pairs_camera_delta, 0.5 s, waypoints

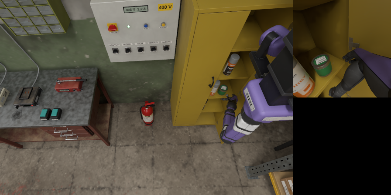R 765 -2 1590, -16 -14 98, 94 -31 11, 93, tips 15 -9 122, 21 103 119, 4 104 123, -13 106 119, -28 101 99. Base. Camera 2236, -6 -51 -86

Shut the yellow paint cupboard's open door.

position x=+0 y=+105 z=-61 rotation rx=+7.8 ry=+8.9 rz=+14.4 thumb thumb_x=+0 thumb_y=+0 thumb_z=+0 index index_x=+0 index_y=+1 index_z=+0 middle middle_x=+0 middle_y=+0 middle_z=+0 little little_x=+0 little_y=-1 little_z=+0 | base forward=+0 left=+0 turn_left=+0.0
